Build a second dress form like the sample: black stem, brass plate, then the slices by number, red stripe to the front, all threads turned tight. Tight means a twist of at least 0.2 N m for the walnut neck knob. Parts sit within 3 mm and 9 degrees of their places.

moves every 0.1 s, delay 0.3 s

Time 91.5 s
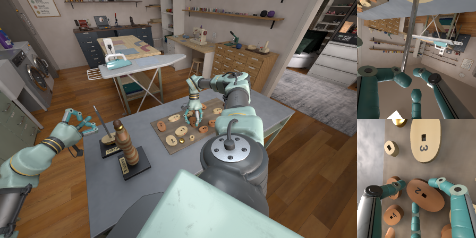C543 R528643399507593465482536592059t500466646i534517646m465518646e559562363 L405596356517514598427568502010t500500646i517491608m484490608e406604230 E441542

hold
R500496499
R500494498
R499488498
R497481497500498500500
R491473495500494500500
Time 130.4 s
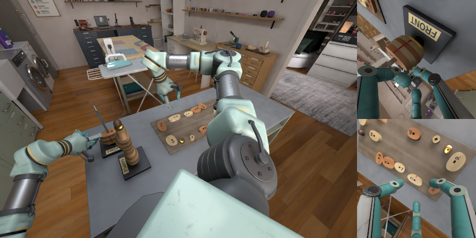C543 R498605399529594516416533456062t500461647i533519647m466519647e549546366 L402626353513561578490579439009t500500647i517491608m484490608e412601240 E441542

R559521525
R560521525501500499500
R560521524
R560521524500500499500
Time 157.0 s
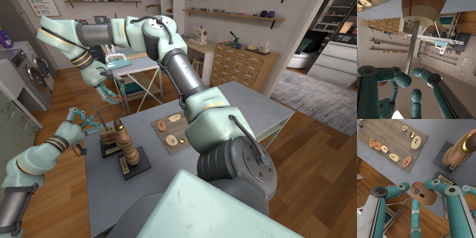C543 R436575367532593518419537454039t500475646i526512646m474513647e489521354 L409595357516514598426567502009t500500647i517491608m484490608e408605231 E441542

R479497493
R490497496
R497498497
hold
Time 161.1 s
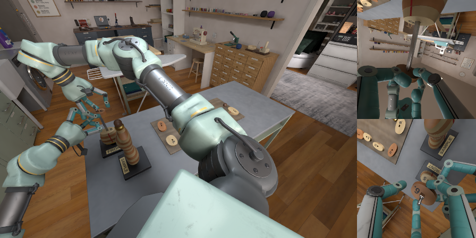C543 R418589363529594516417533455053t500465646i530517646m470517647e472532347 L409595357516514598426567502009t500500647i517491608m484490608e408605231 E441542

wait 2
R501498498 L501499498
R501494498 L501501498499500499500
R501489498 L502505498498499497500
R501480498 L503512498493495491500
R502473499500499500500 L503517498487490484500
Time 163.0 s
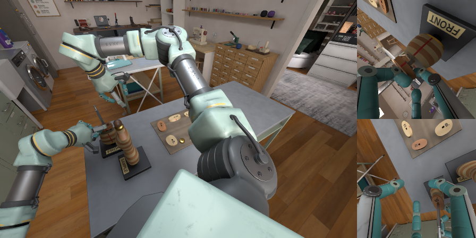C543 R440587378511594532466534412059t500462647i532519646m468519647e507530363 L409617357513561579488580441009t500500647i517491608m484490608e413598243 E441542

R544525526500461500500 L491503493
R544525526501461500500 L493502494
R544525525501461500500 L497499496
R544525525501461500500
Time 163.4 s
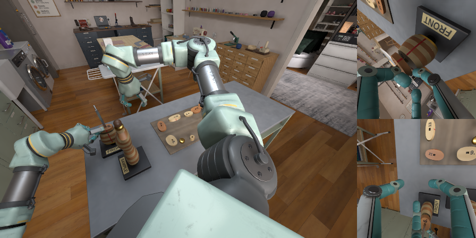C543 R453595387498594534505534406059t500462647i532519646m468519647e525536367 L406619356514562578489579439010t500498646i517491608m484490608e412598242 E441542

R544525524500461500500
R544525524500461500500 L500498498
R544524524500461500500
R545524524501461501500
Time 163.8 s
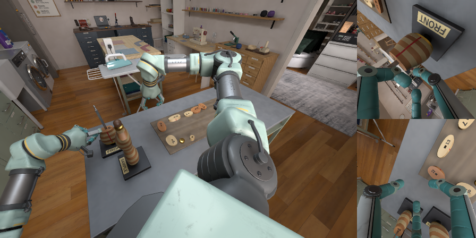C543 R467605396483594530547535419059t500462647i532519646m468519647e547546366 L404620354513562578489579439009t500500647i517491608m484490608e411598241 E441542

R545524524501461501500
R546524524501461501500
R545524523501461500500
R545524522501461500500
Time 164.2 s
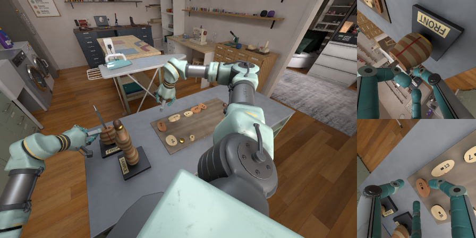C543 R484615406470594517581535453059t500462647i532519646m468519647e565555361 L404620354513562578489579439009t500500647i517491608m484490608e411598241 E441542

R544523522500462500500
R543522521500463500500
R540521520500465500500
R538519518501468500500
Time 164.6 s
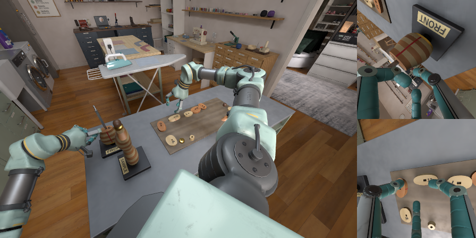C543 R498623413465594504593535490059t500462647i532519646m468519647e567556360 L403620354513562578489579439009t500500647i517491608m484490608e410598241 E441542

R530514515501474500500
R522509510501481500500
R512504504501489500500
R506501500501495500500
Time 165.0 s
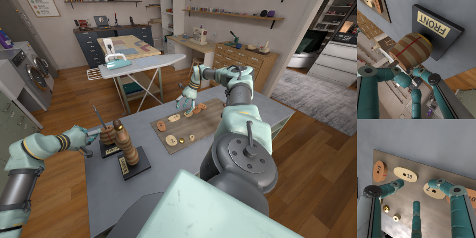C543 R514632421467593487588536532059t500462647i532519646m468519647e555558364 L403620354513562578489579439009t500500647i517491608m484490608e410598241 E441542

hold
hold
hold
hold
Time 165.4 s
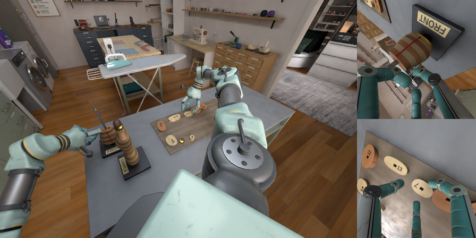C543 R518635424468593483583536544059t500462647i532519646m468519647e550559366 L404620354513562578489579439009t500500647i517491608m484490608e411598240 E441542

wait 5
R500497496
hold
R500496496
hold
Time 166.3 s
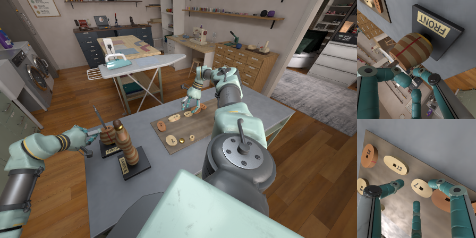C543 R518635424469593483583536544059t500462647i532519646m468519647e550559366 L403620354513562578489579439009t500500647i517491608m484490608e410598241 E441542

hold
R500498497
hold
R499501495 L501495498
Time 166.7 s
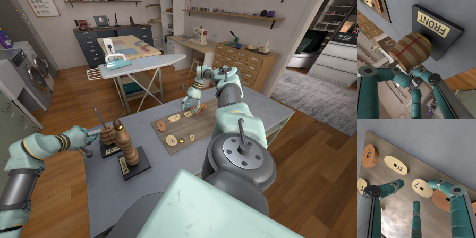C543 R518634423469593483583536544059t500462647i532519646m468519647e550559366 L403620354513562578489579439009t500500647i517491608m484490608e410598241 E441542

R497505493 L501490498
R496512491500501500500 L502482498503501503500
R495519491e492505502 L503476499506501507500
R496519493 L505473499511503513500
R498514495t500502500i499499500m502499500 L506474500516505518500
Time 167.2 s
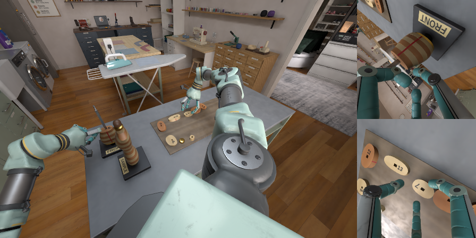C543 R517636423469594483583535544059t500462647i532519646m468519647e551559366 L404618354514562578489579439009t500500647i517491608m484490608e410598241 E441542

R499507497t500510500i492495500m509495500 L508477500519507522500
R500503497t500502499i497498499m503498499 L509478500521509524500
Rt500501500i499500500m501499500 L508478501522510524500
Rt500505500i500501500m501500500 L507478501522512524500
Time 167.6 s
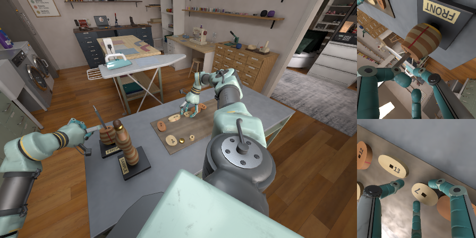C543 R516642421468593483583536543057t500463647i532518646m469518647e550561366 L405609355508552585474583451009t500500647i517491608m484490608e409599238 E441542

Rt500504500i500501500m500501500 L507478502521513523500
Rt500504500 L507479501520514522500e493498493
Ri498499500m503499500 L505483501516512519500e492494495
Rt500503499i493497499m507496499 L503486500512509514500e492492498
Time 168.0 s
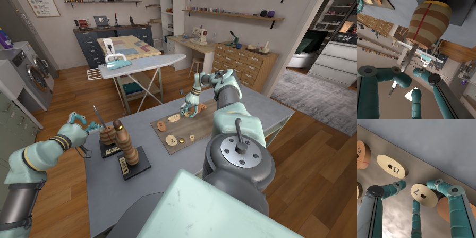C543 R516643421468593484583536543047t500470646i529516646m472516646e549561366 L408601356508528596442579482009t500500647i517491608m484490608e410606233 E441542

Rt500503499 L502491499507505508500e496495500
Rt500504499i493497498m507497498 Le499497501
hold
L501498498
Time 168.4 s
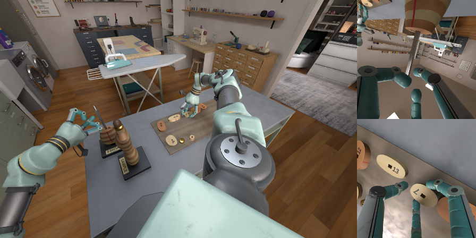C543 R516643421469593484583535543044t500472646i528515646m473514646e549561366 L409596357515515598427569501009t500500647i517491608m484490608e408605231 E441542

hold
hold
R500496497
R500494497i494499499
R500489497500501500500
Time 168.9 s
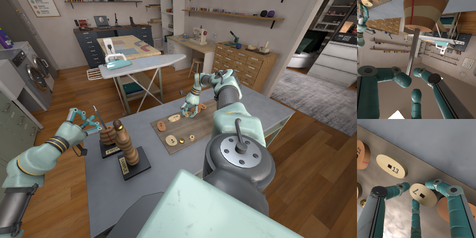C543 R516644421468593484583536543041t500475645i528514646m474513646e549561366 L409596357516514598426568503009t500500647i517491608m484490608e407605231 E441542

R499483496500502500500
R493475493500508500500
R486469490500515500500
R477467486500525500500
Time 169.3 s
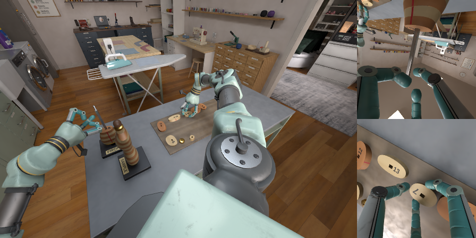C543 R516643421468593484583536543041t500475645i528514646m474513646e550561366 L409596357516514598426568503009t500500647i517491608m484490608e407605231 E441542

R471467482500532500500
R466469480500536500500
R464469480500538501500
R463471480500540501500
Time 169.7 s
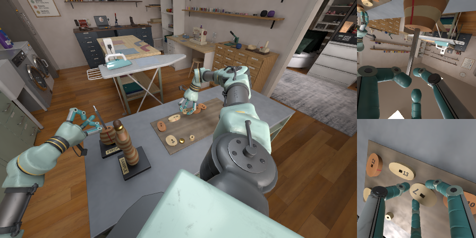C543 R510632418466594490590535525041t500475645i528514646m474513646e562556362 L409595357516514598426568503009t500500647i517491608m484490608e407605231 E441542

R463471479500541501500
R463470478500543500500
R462468477500544500500
R461467477500546500500
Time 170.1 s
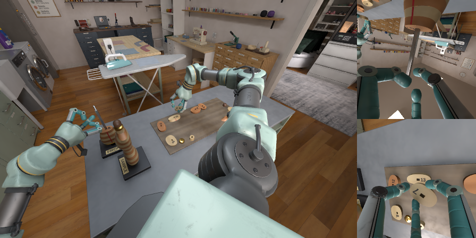C543 R498623413465593507592536483041t500475645i528514646m474513646e569557359 L409596357516514598426568503009t500500647i517491608m484490608e407605231 E441542

R459466476500547501500
R459466476500548501500e456478516
R460467475500548501500
R461466474500548500500
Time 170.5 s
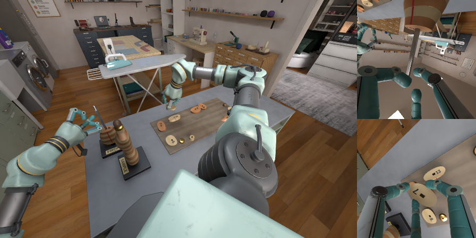C543 R486613407472593522575535444041t500475645i528514646m474513646e565555360 L409596357516514598426568503009t500500647i517491608m484490608e407605231 E441542

R461467473500548500500
R461466473500548500500
R461467473500548500500
R461466472500547500500e426468495
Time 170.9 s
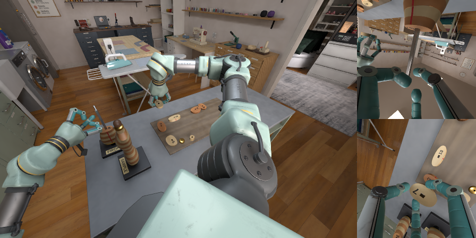C543 R473602399487593534532536413041t500475645i528514646m474513646e550547366 L409596357516514598426568503009t500500647i517491608m484490608e407605231 E441542

R460466471500547500500e426468489
R460466471500547500500
R460467470500546500500
R460469470500543500500
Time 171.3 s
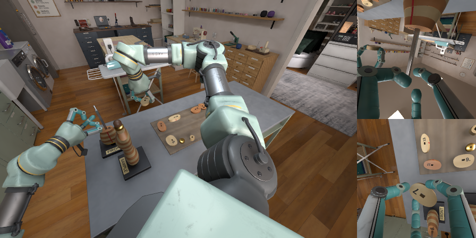C543 R460591390508593535479536409041t500475645i528514646m474513646e526536367 L410596357516514598426568503009t500500647i517491608m484490608e408605231 E441542

R459474470500536500500
R457479470500528500500
R455485470500517500500
R454490469500509500500
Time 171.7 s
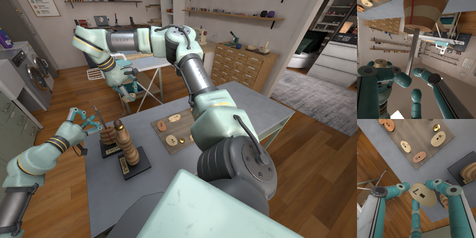C543 R446580380525593525434536434041t500475645i528514646m474513646e502526361 L410595357516514598426568503009t500500647i517491608m484490608e408605231 E441542

R457494471
R461496474
R471496480
R480497485
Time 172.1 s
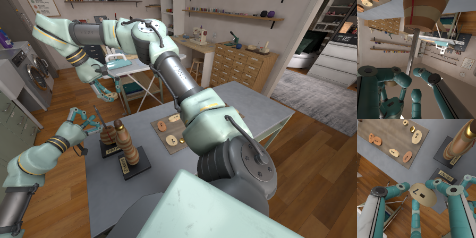C543 R431574370532593517419536453041t500475645i528514646m474513646e483523351 L410596357516514598426568503009t500500647i517491608m484490608e408605231 E441542

R490498491
hold
hold
hold
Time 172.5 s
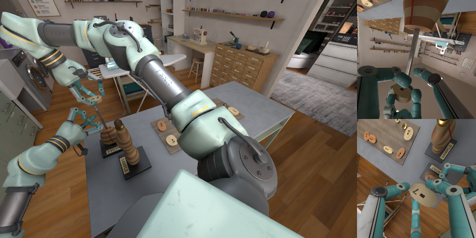C543 R419574363532593517419536454041t500475645i528514646m474513646e471523343 L410596357516514598426568503009t500500647i517491608m484490608e408605232 E441542

hold
hold
hold
hold
hold
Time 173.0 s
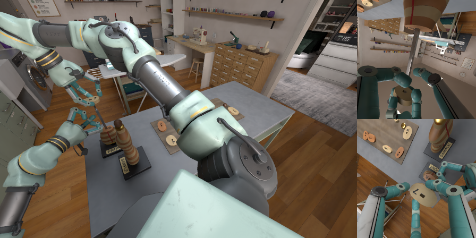C543 R418574363531593517419536454041t500475645i528514646m474513646e469523342 L410595357516514598426568503009t500500647i517491608m484490608e408605232 E441542

hold
hold
R502499499
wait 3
R502501499500500501500
R502504499500500502500
R503507499
R503510499499500502500
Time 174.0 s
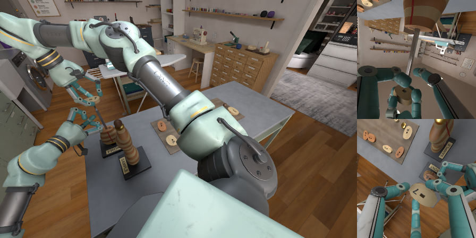C543 R418574363531593517419536454041t500475645i528514646m474513646e470523342 L410595357516514598426568503009t500500647i517491608m484490608e408605232 E441542

R502513498
R501516498
R501519498
R501520498
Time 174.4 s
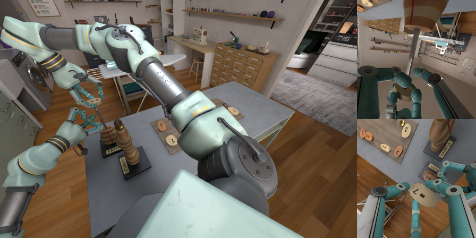C543 R418577363529594517418534454041t500475645i528514646m474513646e471525344 L410596357516514598426568503009t500500647i517491608m484490608e408605232 E441542

R501521498
R501518498
R501513498
R501508498
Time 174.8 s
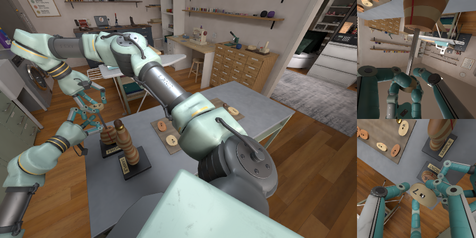C543 R418584363529594516418533453041t500475645i528514646m474513646e472529346 L410595357516514598426568503009t500500647i517491608m484490608e408605232 E441542

hold
hold
hold
hold
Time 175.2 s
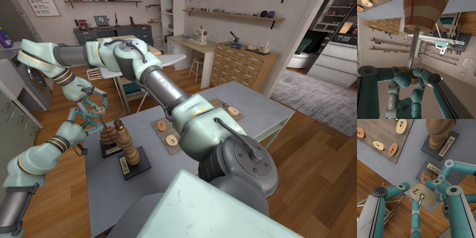C543 R418589363529594516418533453041t500475645i528514646m474513646e472533348 L410595357516514598426568503009t500500647i517491608m484490608e408605231 E441542

Rt500496500i497500499m503501499
Rt500490501i502503500m497504500
Rt500487501i505505500m493506500
Rt500490501i506505500m493506500
hold
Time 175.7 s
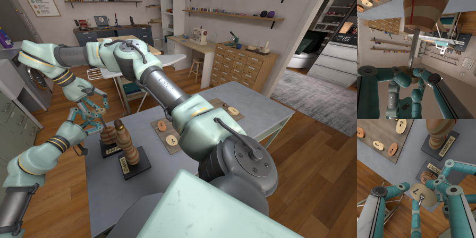C543 R418589363529594516418533453041t500475645i528514646m474513646e472533348 L410595357516514598426568503009t500500647i517491608m484490608e408605232 E441542

Ri502502500
Rm499500500
hold
hold
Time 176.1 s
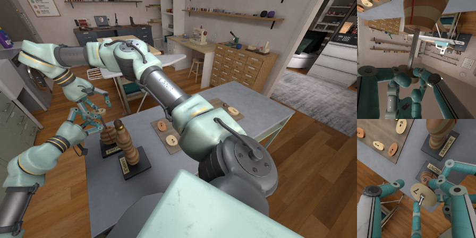C543 R418589363529594516418533453061t500462646i533519646m467519646e472533348 L410596357516514598426568503009t500500647i517491608m484490608e408605231 E441542

R501498498
R501494498 L502501498500499499500
R501489498 L502505498498498497500
R501479498 L503511498493494491500
R503471498 L502514499487490484500
R508468500501503501500 L502516499481486477500
R516473503500506500500t500498500i501501500m499501500 L502517500478485473500
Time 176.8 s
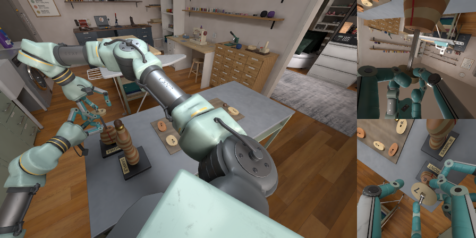C543 R418588363529594516418533453062t500462646i534520646m466519646e472532348 L410596357516514598427569502009t500500647i517491608m484490608e409605231 E441542

R527486509500512500500 L502518500475485471500
R537498513500516500500 L501519501475487471500e501478522
R546511517500520500500 L499518501476489472500
R551517518500522500500 L499518501478492475500
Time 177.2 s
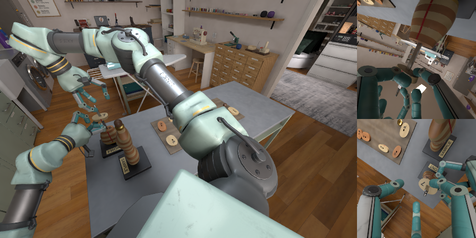C543 R420578364529594516417533456062t500461646i534520646m466519646e474526347 L410603358508531595446582478009t500500647i517491608m484490608e413607235 E441542

R553521519500524499500 L498515498483495482500
R554521518500525499500 L497511496489497489500
R553521518500525499500 L494508494
R553521518500524500500 L492505493
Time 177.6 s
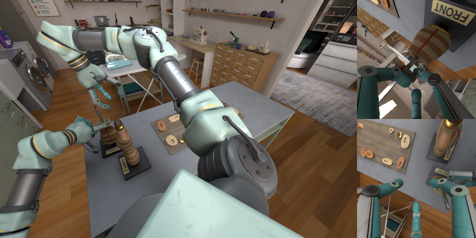C543 R437581370532594508408533478065t500460646i535520646m465520646e491529358 L410612358511556582483582446009t500500647i517491608m484490608e413598243 E441542

R553521518500524500500 L490504492
R553522519500524499500 L490502491
R552521519500524499500 L490496487
R552522520500524499500 L491486483
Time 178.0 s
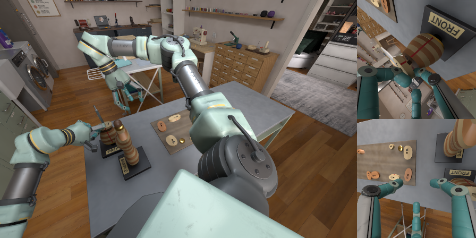C543 R453588376533594499406533503065t500460646i535520646m465520646e503534364 L408615357513561578490579440010t500500647i517491608m484490608e412597243 E441542

R552521519500524500500 L492472477499500500500
R553521519500524500500 L493461472498500500500
R552520519499524500500 L495452469496500501500
R552521519499524500500 L496447468495500501500
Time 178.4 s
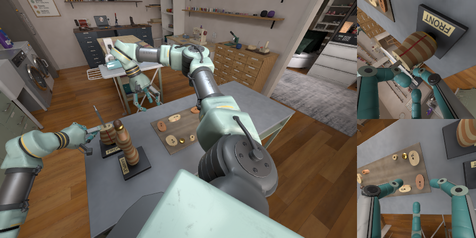C543 R473597384532594488412534533065t500460646i535520646m465520646e524544368 L404614352513561578490579440009t500500647i517491608m484490608e408597238 E441542

R551521520500524500500 L496444469494501501500
R551521520500524499500 L495444469494501501500
R551521520500524499500 L495444468494501501500
R551521520500523499500 L496444468494500501500
